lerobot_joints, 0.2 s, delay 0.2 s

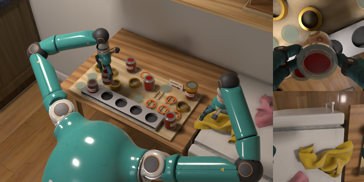R joints 152 103 -86 113 122 -113 -43, 375 -344 236, 0 1 -100, 0 100 1, 126, tips 0 -75 146, 12 74 147, -12 74 147. L joints 130 91 -76 116 -66 99 -62, 437 272 148, 1 0 -100, -46 -89 -1, 48, tips 0 32 145, 12 -33 146, -12 -33 146. Torso joints 363. Base. Camera -513 -597 1383, 55 40 -73, 56 -83 -4
{"right_j1.pos": 151.7, "right_j2.pos": 103.2, "right_j3.pos": -85.6, "right_j4.pos": 112.6, "right_j5.pos": 122.2, "right_j6.pos": -113.3, "right_j7.pos": -42.8, "right_grip.pos": 100, "right_thumb_x.pos": 0.0, "right_thumb_y.pos": -74.9, "right_thumb_z.pos": 145.6, "right_index_x.pos": 11.5, "right_index_y.pos": 73.7, "right_index_z.pos": 146.7, "right_middle_x.pos": -11.5, "right_middle_y.pos": 73.7, "right_middle_z.pos": 146.7, "left_j1.pos": 129.6, "left_j2.pos": 91.0, "left_j3.pos": -76.0, "left_j4.pos": 115.6, "left_j5.pos": -66.5, "left_j6.pos": 98.7, "left_j7.pos": -62.0, "left_grip.pos": 38, "left_thumb_x.pos": 0.0, "left_thumb_y.pos": 32.4, "left_thumb_z.pos": 144.8, "left_index_x.pos": 11.5, "left_index_y.pos": -33.4, "left_index_z.pos": 146.3, "left_middle_x.pos": -11.5, "left_middle_y.pos": -32.7, "left_middle_z.pos": 146.3, "t1.pos": 362.8, "forward.pos": 0.0, "left.pos": 0.0, "turn_left.pos": 0.0}

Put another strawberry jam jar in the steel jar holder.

{"right_j1.pos": 151.7, "right_j2.pos": 103.2, "right_j3.pos": -85.6, "right_j4.pos": 112.7, "right_j5.pos": 122.2, "right_j6.pos": -113.2, "right_j7.pos": -42.8, "right_grip.pos": 100, "right_thumb_x.pos": 0.0, "right_thumb_y.pos": -74.9, "right_thumb_z.pos": 145.6, "right_index_x.pos": 11.5, "right_index_y.pos": 73.6, "right_index_z.pos": 146.8, "right_middle_x.pos": -11.5, "right_middle_y.pos": 73.6, "right_middle_z.pos": 146.8, "left_j1.pos": 127.3, "left_j2.pos": 93.0, "left_j3.pos": -75.1, "left_j4.pos": 127.3, "left_j5.pos": -65.7, "left_j6.pos": 93.6, "left_j7.pos": -51.9, "left_grip.pos": 27, "left_thumb_x.pos": 0.0, "left_thumb_y.pos": -0.5, "left_thumb_z.pos": 132.7, "left_index_x.pos": 11.5, "left_index_y.pos": -5.4, "left_index_z.pos": 138.4, "left_middle_x.pos": -11.5, "left_middle_y.pos": -5.8, "left_middle_z.pos": 138.3, "t1.pos": 362.8, "forward.pos": -0.2, "left.pos": -0.2, "turn_left.pos": 0.0}
